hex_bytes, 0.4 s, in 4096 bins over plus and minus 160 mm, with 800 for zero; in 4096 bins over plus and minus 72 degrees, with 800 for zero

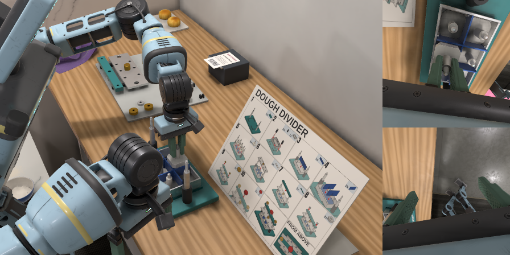R -97 731 593, 0 100 0, -65 0 -76, 110. L -48 866 1015, -1 100 0, -88 0 -48, 15. Base. Camera 1789, -1 61 79, 100 1 0

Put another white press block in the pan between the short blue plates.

8008008008008008000008007FE81F800800800FFF800800800
